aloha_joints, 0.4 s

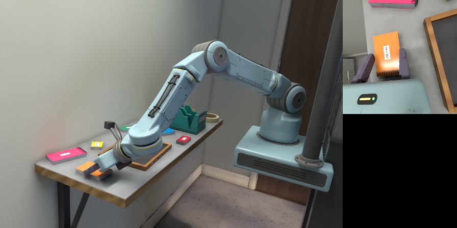R joints -53 66 15 75 -107 62 -72, 510 544 824, 77 0 -64, 0 -100 1, 58. Torso joints 516. Camera 1 1165 1229, 41 -87 -28, -89 -45 9
[-0.921, 1.144, 0.265, 1.307, -1.864, 1.078, -1.256, 0.80, 0.516]

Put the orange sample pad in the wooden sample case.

[-0.882, 1.016, 0.258, 1.499, -1.905, 1.038, -1.159, 0.62, 0.516]
